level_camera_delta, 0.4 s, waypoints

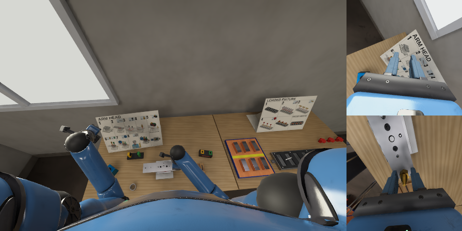R 21 790 196, 0 100 0, 5 0 100, 35. L -439 572 317, -35 72 60, 57 -34 75, 31. Base. Camera 893, 0 80 60, 100 0 0

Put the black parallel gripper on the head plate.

R501461500 L597524499516470443534 B500500500
